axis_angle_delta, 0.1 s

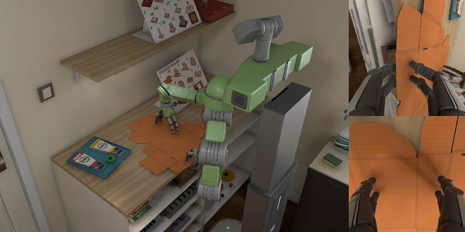R 626 -79 25, -2 -1 -100, -100 5 2, 126, tips 19 -74 147, 18 75 147, -18 74 147, -18 -74 147. L 329 59 15, 71 -3 -71, 71 -4 71, 11, tips 18 12 147, 18 -15 147, -18 -15 147, -18 14 147. Base. Camera -558 1215 1357, 53 -61 -58, -76 -65 0

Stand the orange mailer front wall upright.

right position: -0.1 0.0 -1.1; rotation: 0.20 -0.98 0.03 0.9; thumb: 0.0 0.0 0.0; middle: 0.0 0.0 0.0; ring: 0.0 0.0 0.0
left position: -0.1 0.0 0.1; gripper: 0.1; thumb: 0.0 -0.5 0.0; index: 0.0 0.6 0.0; middle: 0.0 0.6 0.0; ring: 0.0 -0.5 0.0
base: 0.0 0.0 0.0
